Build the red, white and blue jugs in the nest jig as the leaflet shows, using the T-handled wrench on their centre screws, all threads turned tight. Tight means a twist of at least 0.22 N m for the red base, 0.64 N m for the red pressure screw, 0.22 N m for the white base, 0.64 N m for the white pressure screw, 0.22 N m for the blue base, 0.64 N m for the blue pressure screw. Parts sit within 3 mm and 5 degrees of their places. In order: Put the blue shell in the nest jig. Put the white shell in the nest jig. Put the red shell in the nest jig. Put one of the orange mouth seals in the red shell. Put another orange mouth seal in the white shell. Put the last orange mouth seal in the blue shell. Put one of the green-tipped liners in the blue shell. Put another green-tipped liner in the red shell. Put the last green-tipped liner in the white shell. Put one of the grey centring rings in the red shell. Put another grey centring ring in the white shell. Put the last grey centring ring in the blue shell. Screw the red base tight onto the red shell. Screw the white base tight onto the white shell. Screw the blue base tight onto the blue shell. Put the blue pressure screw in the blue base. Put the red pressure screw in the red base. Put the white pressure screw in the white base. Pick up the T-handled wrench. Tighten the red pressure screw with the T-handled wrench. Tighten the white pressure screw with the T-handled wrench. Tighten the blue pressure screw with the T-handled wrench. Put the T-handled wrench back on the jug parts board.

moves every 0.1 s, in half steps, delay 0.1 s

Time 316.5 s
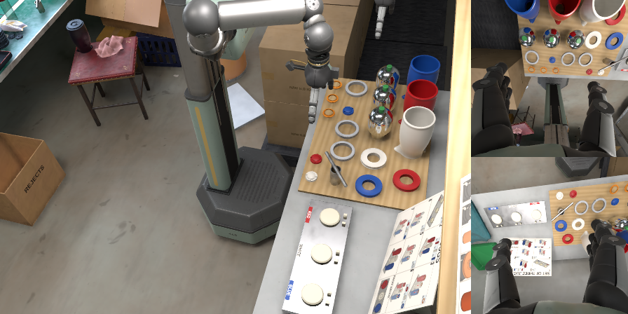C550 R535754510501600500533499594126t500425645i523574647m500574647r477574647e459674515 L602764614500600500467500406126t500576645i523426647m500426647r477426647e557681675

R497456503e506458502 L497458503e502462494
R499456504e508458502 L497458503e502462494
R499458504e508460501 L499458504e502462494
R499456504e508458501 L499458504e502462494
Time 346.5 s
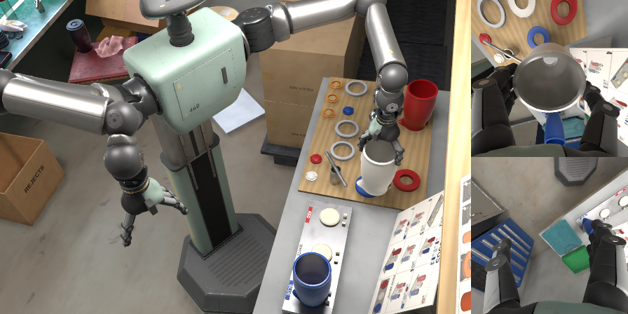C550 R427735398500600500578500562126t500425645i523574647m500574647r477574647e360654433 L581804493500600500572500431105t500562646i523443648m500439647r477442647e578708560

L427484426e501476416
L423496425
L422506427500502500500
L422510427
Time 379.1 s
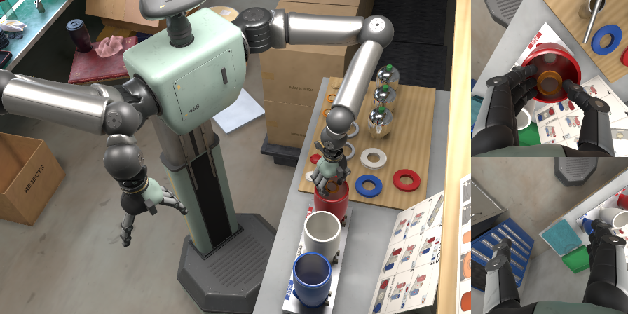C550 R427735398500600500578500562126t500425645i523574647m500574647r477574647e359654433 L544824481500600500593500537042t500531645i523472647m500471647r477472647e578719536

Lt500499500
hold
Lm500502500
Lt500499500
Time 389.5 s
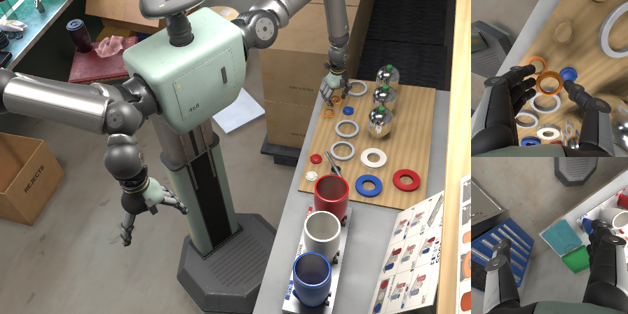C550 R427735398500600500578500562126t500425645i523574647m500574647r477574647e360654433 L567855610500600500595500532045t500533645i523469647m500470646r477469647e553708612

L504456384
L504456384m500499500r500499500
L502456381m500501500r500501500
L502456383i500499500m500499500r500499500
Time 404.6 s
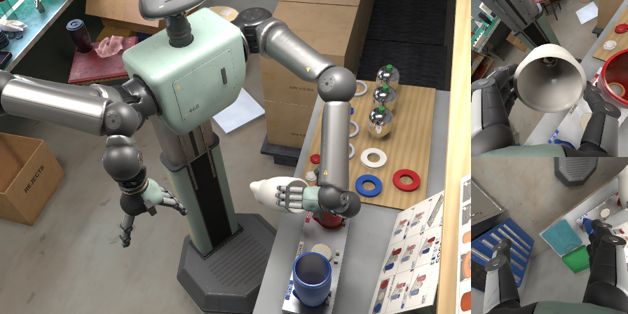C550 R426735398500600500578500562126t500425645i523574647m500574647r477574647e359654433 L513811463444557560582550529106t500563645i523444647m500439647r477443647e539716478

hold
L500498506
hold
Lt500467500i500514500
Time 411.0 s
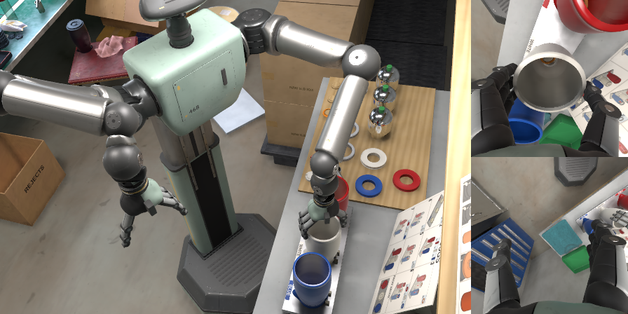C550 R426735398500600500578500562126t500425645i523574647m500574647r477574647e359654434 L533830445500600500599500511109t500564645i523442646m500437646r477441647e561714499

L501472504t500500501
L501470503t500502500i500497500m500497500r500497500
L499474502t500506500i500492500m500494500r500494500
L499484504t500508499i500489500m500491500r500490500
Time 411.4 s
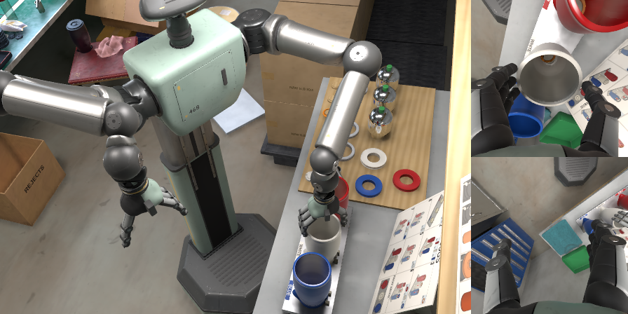C550 R426735398500600500578500562126t500425645i523574647m500574647r477574647e359654434 L533825445500600500599500510113t500566645i523440647m500435646r477439647e562711500

Lt500508500i500490500m500492500r500490500
L501498503i500494500m500496500
Lt500502500m500500501
Lm500502500
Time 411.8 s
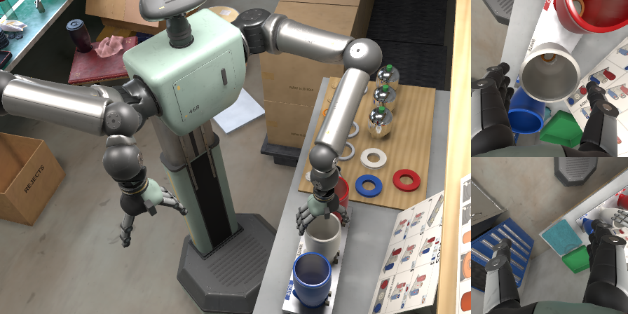C550 R426735398500600500578500562126t500425645i523574647m500574647r477574647e359654434 L533824445500600500599500511126t500574645i523428646m500426646r477428647e562710500

hold
L503496509t500496500i500504500m500503500r500503500
L508490521t500492500i500507500m500505500r500507500
L517482545500498500500t500489500i500510500m500508500r500509500
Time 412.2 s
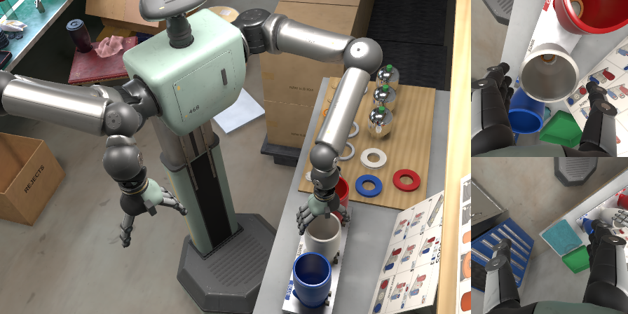C550 R426735398500600500578500562126t500425645i523574647m500574647r477574647e359654434 L533823447500600500599500511122t500570645i523432647m500431647r477432647e563710502

L531478573500496500500t500490500i500510500m500510500r500510500
L542478597500496500500t500491500i500511500m500511500r500510500e542476585
L546478613500494500500i500511500m500511500r500511500e543488602
L548480618500494500500t500495500i500511500m500511500r500511500e545506623
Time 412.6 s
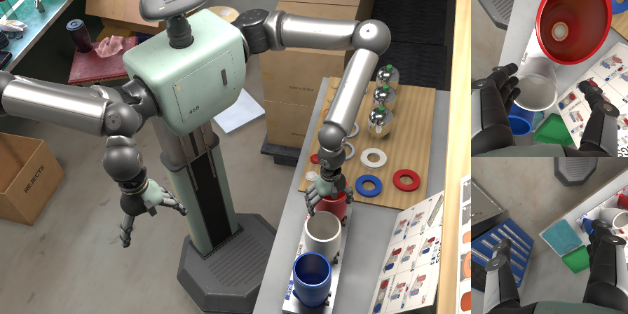C550 R426735398500600500578500562126t500425645i523574647m500574647r477574647e359655434 L542818466500600500599500514098t500559645i523445647m500444647r477444647e572706520

L548484618500492500500t500494500i500511500m500511500r500511500e536512631
L549490616502492501500t500493500i500511500m500511500r500511500e526522634
L550496614502492501500t500492500i500505500m500504500r500504500e515528639
L551504617500490500500t500491500i500504500m500505500r500504500e500520639
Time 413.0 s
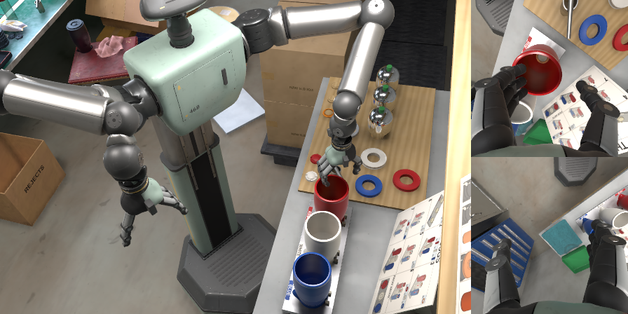C550 R427735398500600500578500562126t500425645i523574647m500574647r477574647e359654434 L553816491500600500598500520080t500553645i523457647m500455647r477456647e578710551

L549512616500490500500t500490500m500504500r500503500e487524634
L545520615500490500500t500499500i500503500m500502500r500502500e475538631
L541534616503490499500t500490499i500508499m500507499r500508499
L534544612501490498500t500500499i500501500m500501500r500501500
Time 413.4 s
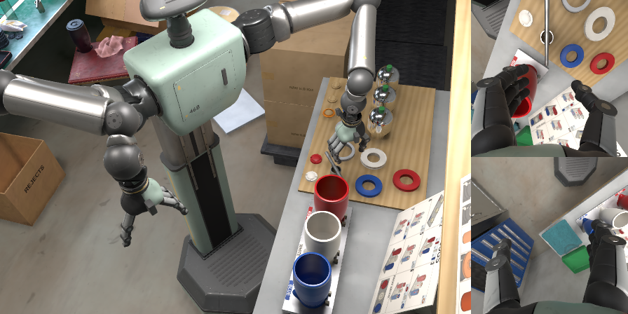C550 R427735398500600500578500562126t500425645i523574647m500574647r477574647e360655434 L564821516500600500596500527069t500546645i523461647m500459647r477459647e574717581

L526552611500490500500t500497500
L517554612500490500500t500499500
L508554612501490498500i500498500
L500554613501490498500e444506577
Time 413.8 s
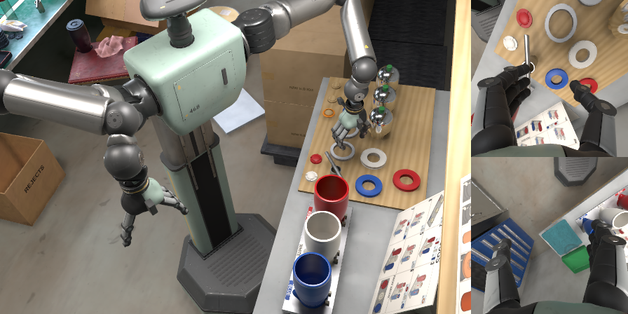C550 R427735398500600500578500562126t500425645i523574647m500574647r477574647e360654434 L568833540500600500594500534066t500543645i523460647m500459647r477459647e562723603

L493552615500490500500e443492568
L488548616500490500500e446484558
L484546615501490498500e448482551
L484544617501492498500e456478540
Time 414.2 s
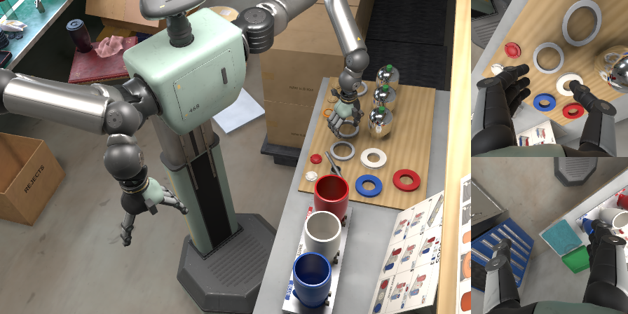C550 R427735398500600500578500562126t500425645i523574647m500574647r477574647e360654433 L567844566500600500591500541066t500543645i523459647m500459647r477459647e550720616

L481544618498492499500e466472529
L479544617498492499500e484466512
L478542617500492500500e501470498
L477538610500494500500e512478489
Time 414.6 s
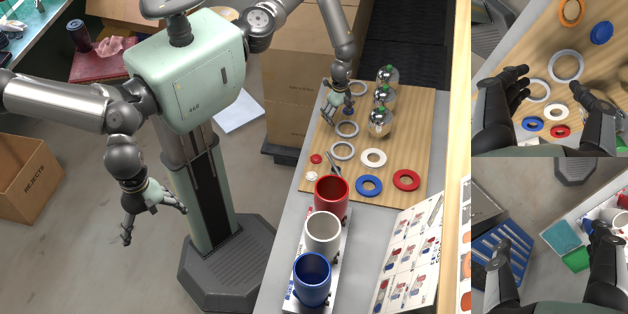C550 R427735398500600500578500562126t500425645i523574647m500574647r477574647e360654433 L563854591499600500589500546066t500543645i523459647m500459647r477459647e546714619

L480536603501494498500e523488480
L480530588e532500472
L484524569500498500500e529508474
L487520548e524514478
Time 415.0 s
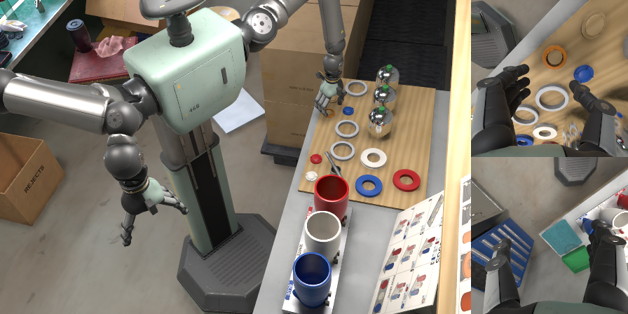C550 R427735398500600500578500562126t500425645i523574647m500574647r477574647e360654433 L560861611500600500587500549066t500543645i523459647m500459647r477459647e552713614

L491514529e515512486
L493508515e509508492
hold
hold
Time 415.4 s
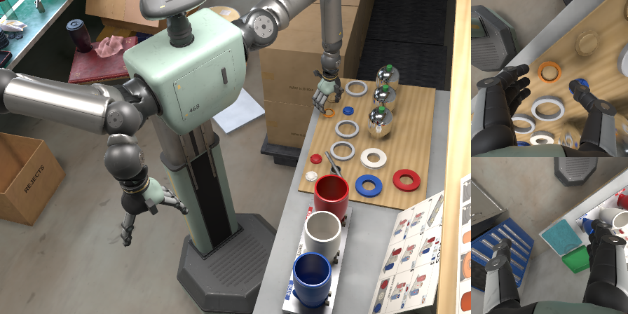C550 R427735398500600500578500562126t500425645i523574647m500574647r477574647e360654433 L559863615500600500587500549066t500543645i523459647m500459647r477459647e554715612

hold
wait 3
L496498499
L497498497
hold
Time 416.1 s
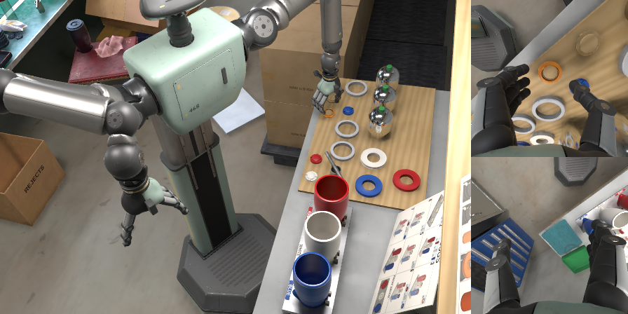C550 R427735398500600500578500562126t500425645i523574647m500574647r477574647e360654433 L559863614500600500587500549066t500543645i523459647m500459647r477459647e554715612

hold
hold
L497512501498498499500
L497528503
L497538503
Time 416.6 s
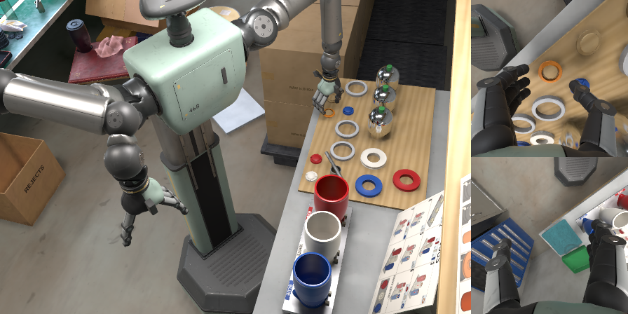C550 R427735398500600500578500562126t500425645i523574647m500574647r477574647e360654433 L558865614500600500587500550066t500543645i523459647m500459647r477459647e556718610

L497540501
L497532501
L497518501
L497506501
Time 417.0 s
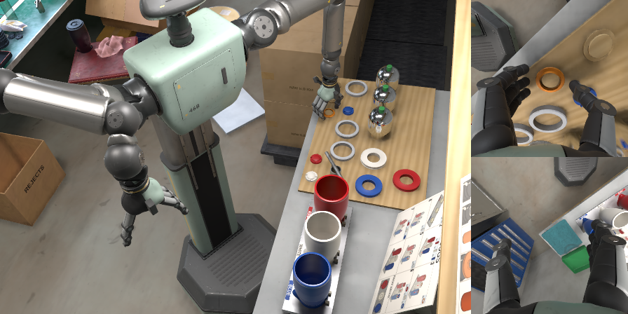C550 R427735398500600500578500562126t500425645i523574647m500574647r477574647e360654433 L559873614500600499587501549066t500543645i523459647m500459647r477459647e559726606

hold
hold
hold
hold
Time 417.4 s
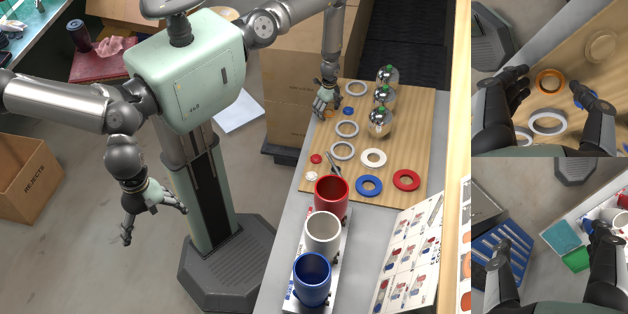C550 R427735398500600500578500562126t500425645i523574647m500574647r477574647e360654433 L558874614500600500587500549066t500543645i523459647m500459647r477459647e559726606

hold
hold
hold
L497502501t500497500i500504500m500503500r500503500
Lt500495500i500505500m500505500r500505500
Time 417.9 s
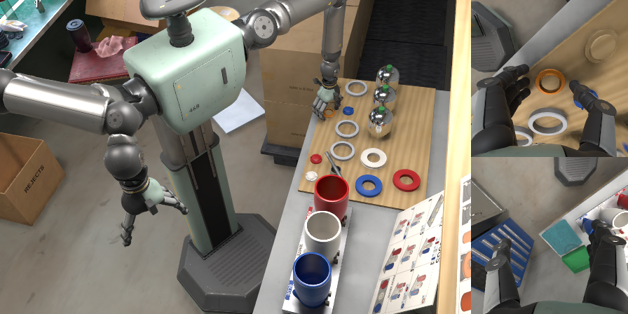C550 R427735398500600500578500562126t500425645i523574647m500574647r477574647e360654433 L559874614500600500587500549065t500542645i523460647m500460647r477460647e559726606

L497502501i500505500
Lt500495500i500505500m500505500r500505500
Lt500495500i500505500m500505500r500505500
Lt500495500
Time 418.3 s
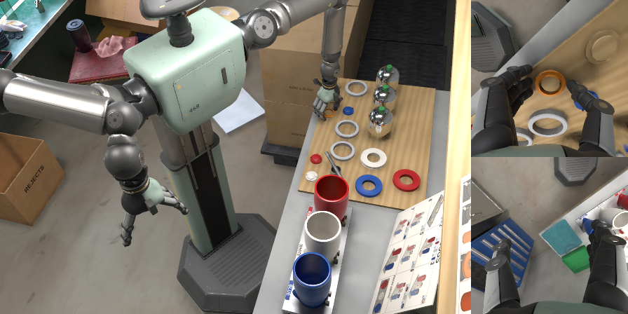C550 R427735398500600500578500562126t500425645i523574647m500574647r477574647e360654433 L559875614500600500587500549054t500537645i523466647m500466647r477466647e559727606

Lt500498500i500501500m500501500r500502500
Lt500498500i500501500m500501500r500502500
Lt500498500i500501500m500502500
hold
L498496499i500501500
L498486499t500498500i500501500
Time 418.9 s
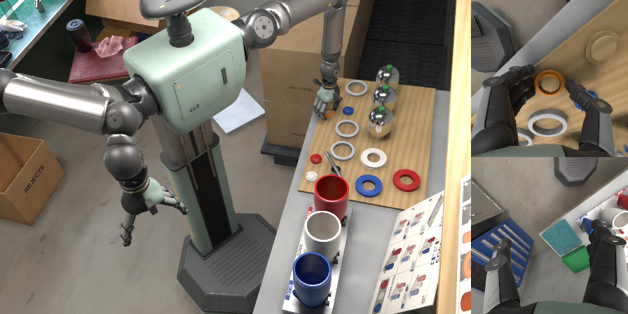C550 R427735398500600500578500562126t500425645i523574647m500574647r477574647e360654433 L558874615500600500587500549050t500535645i523468647m500467647r477468647e559726606

L497474497r500501499
L500468487m500502499
L505464472t500498500i500501500
Re500500500 L512454443m500502500r500501500e487456515
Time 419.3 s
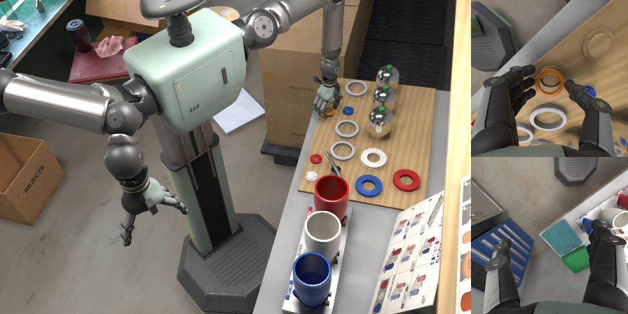C550 R427735399500600500578500562126t500425645i523574647m500574647r477574647e360654433 L559869613500600500587500549048t500534645i523469647m500468647r477470646e557720609

L515446419t500498499i500501500
L518442403502500501500
L519440395i500501500
L517440394
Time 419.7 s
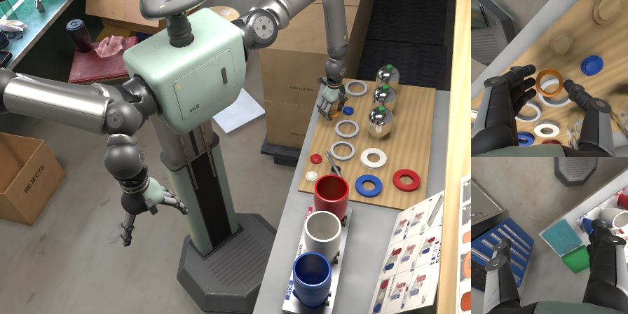C550 R427735398500600500578500562126t500425645i523574647m500574647r477574647e360654433 L563858594500600500587500550046t500533645i523469647m500469647r477470646e554711612

L517442394i500499500r500499500
L515442394i500501500r500501500
L514442391
L509444392i500501500
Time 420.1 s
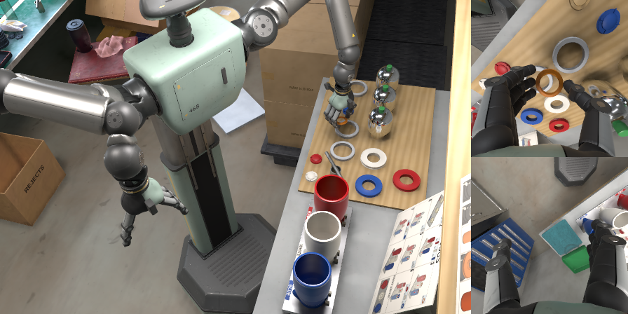C550 R427735398500600500578500562126t500425645i523574647m500574647r477574647e360654433 L566845571500600500587500550046t500532644i523470647m500469647r477470646e554711611

L505442391
L500442393m500501500
L499440392
L490442394500502500500
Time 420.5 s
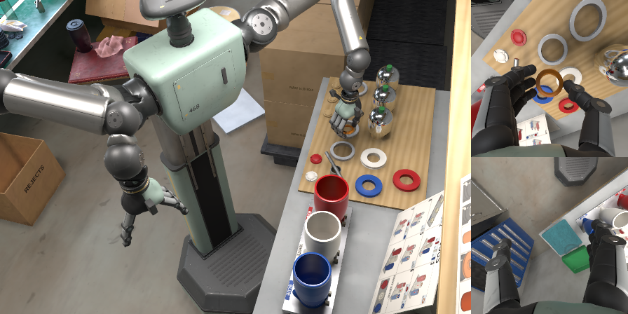C550 R427735398500600500578500562126t500425645i523574647m500574647r477574647e360654433 L567833547500600500587500550046t500532644i523470647m500469647r477471646e560717605

L482444393
L473448393
L466452390e549542404
L459460390e550528390
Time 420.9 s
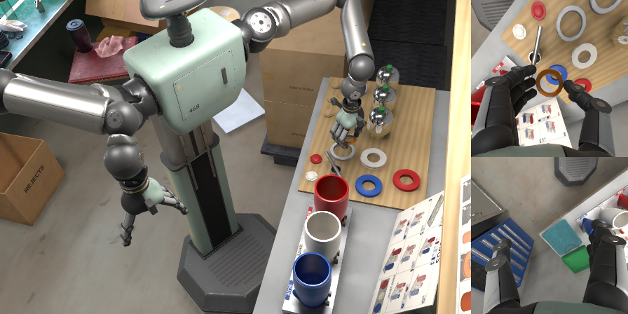C550 R427735398500600500578500562126t500425645i523574647m500574647r477574647e360654433 L563821524500600499587500549045t500532644i523470647m500469647r477471646e570727589

L457466390e546510374
L452474388e541490364
L451480390e531468357
L451488390e519454355
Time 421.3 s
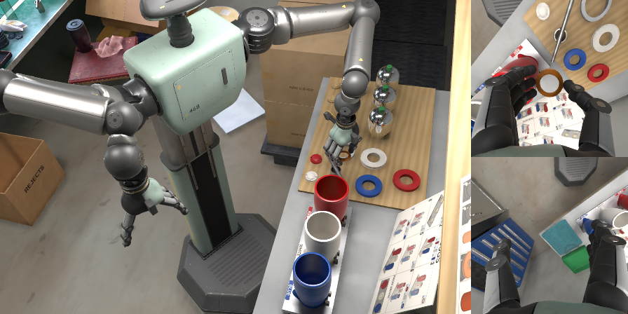C550 R427735398500600500578500562126t500425645i523574647m500574647r477574647e360654433 L554814499500600500587500549045t500532644i523470647m500469647r477471646e578725561

L454494389e506448351
Re505500497 L456498389e488442353
L456500387500500500500e475460360
L458502388e467488374
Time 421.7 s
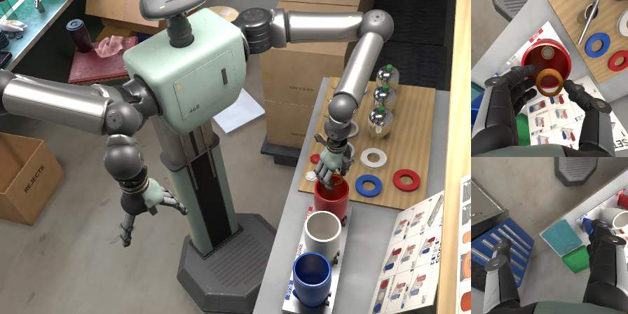C550 R427735398500600500578500562126t500425645i523574647m500574647r477574647e360654434 L544814474500600500587500549045t500532644i523470647m500469647r477471646e576714529

L458504388e459502384
L459508386e452500388
L459510386e439492388
L459510386e433496395
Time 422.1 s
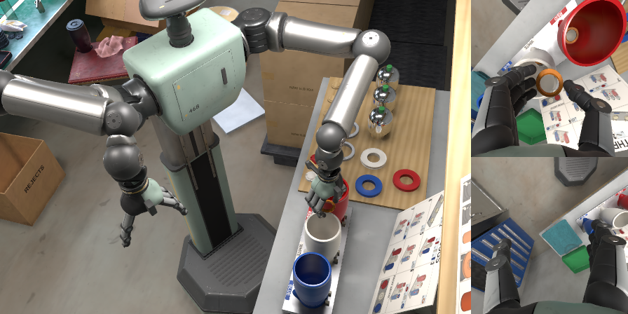C550 R427735398500600500578500562126t500425645i523574647m500574647r477574647e359654434 L535815449500600501587500549045t500532644i523470647m500469647r477471646e565713504

L461510387
L463514392
L467514399
L471512413
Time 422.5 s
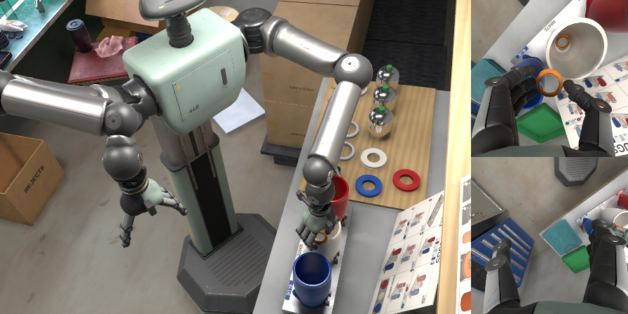C550 R426735398500600500578500562126t500425645i523574647m500574647r477574647e359654433 L526818424500600501587500549045t500532644i523470647m500469647r477471646e548717485

L476512429
L484514451
L491514468
L496516486
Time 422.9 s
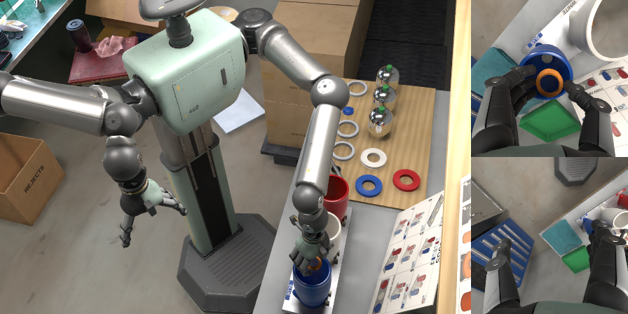C550 R426735398500600500578500562126t500425645i523574647m500574647r477574647e359654433 L521821410500600501587500549045t500532644i523470647m500469647r477471646e535721476

L498514499
L501508504
hold
hold
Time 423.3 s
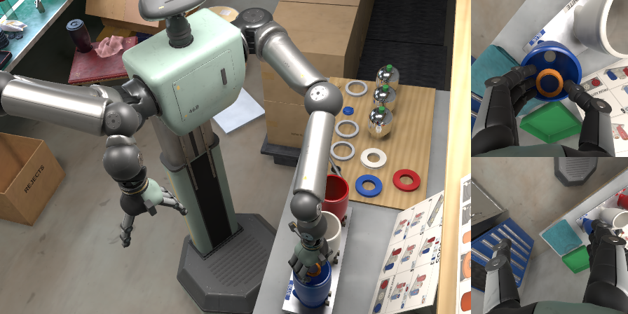C550 R426735398500600500578500562126t500425645i523574647m500574647r477574647e359654433 L521824408500600500587500549045t500532644i523470647m500469647r477471646e534722475

hold
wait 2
L502498507
hold
hold
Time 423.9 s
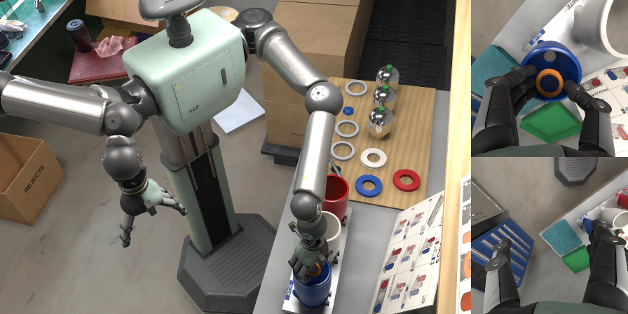C550 R426735398500600500578500562126t500425645i523574647m500574647r477574647e359654433 L521824409500600500587500549045t500532644i523470647m500469647r477471646e535722476

hold
hold
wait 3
L498498506
L498500508
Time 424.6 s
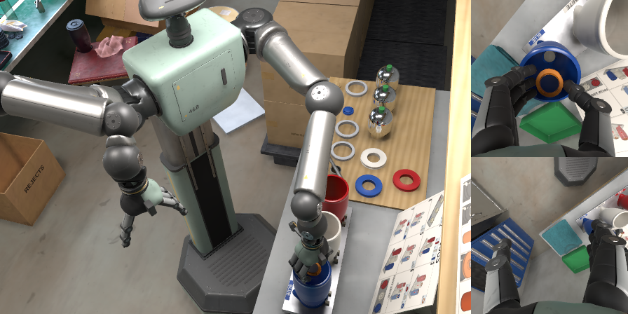C550 R426735398500600500578500562126t500425645i523574647m500574647r477574647e359654433 L521824409500600500587500549045t500532644i523470647m500469647r477471646e535722476

hold
L498498506
hold
hold
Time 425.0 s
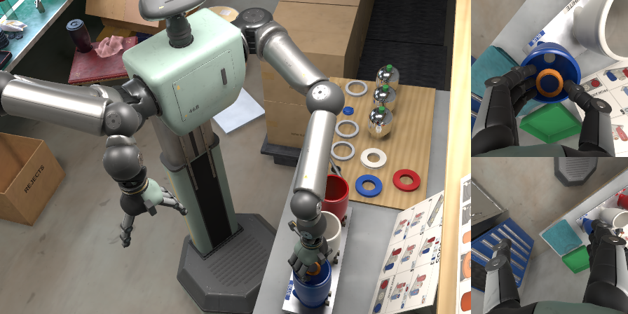C550 R426735398500600500578500562126t500425645i523574647m500574647r477574647e359654433 L520824409500600500587500549045t500532644i523470647m500469647r477471646e535722476

L501500504r500499500
Lt500501500i500498500m500499500r500498500
Lt500504501i500495500m500496500r500494501
Lt500506501i500493500m500494500r500493501
Lt500505500r500494500
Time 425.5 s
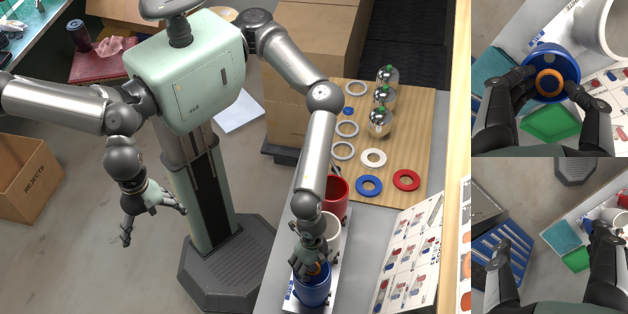C550 R426735398500600500578500562126t500425645i523574647m500574647r477574647e359654433 L521825409500600500587500549049t500534645i523468647m500467647r477468647e535722476

hold
hold
Lt500501500
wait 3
L499486502
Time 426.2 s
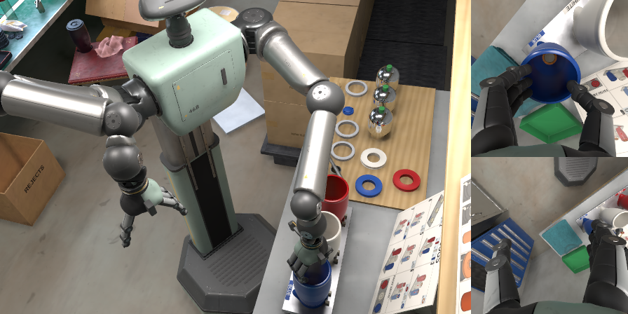C550 R426735398500600500578500562126t500425645i523574647m500574647r477574647e359654433 L521825409500600500587500549057t500538645i523464647m500463647r477463647e535722476

L499472502
L501468504
L503474505
L501486504
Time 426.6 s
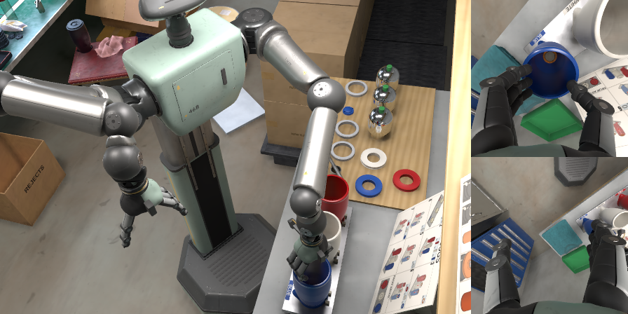C550 R426735398500600500578500562126t500425645i523574647m500574647r477574647e359654433 L521820409500600500587500549057t500538645i523464647m500463647r477463647e536719476

L499494504
hold
hold
Li500499500r500499500
Lt500506502i500490501m500494501r500491501
